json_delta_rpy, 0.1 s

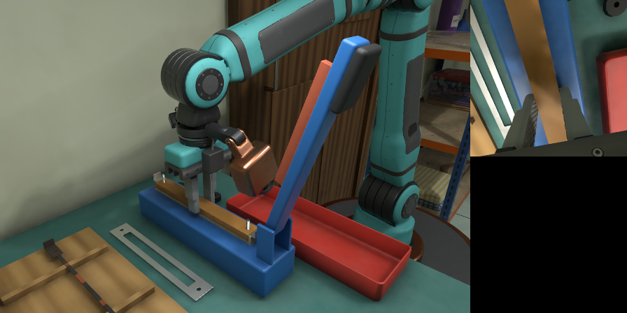R 702 -15 83, 0 0 -100, -99 -16 0, 27. Camera 990 464 442, -54 -72 -43, -80 61 0

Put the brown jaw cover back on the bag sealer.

{"arm": {"position": {"x": 0.0, "y": 0.5, "z": -0.8}, "grip": 0.39}}
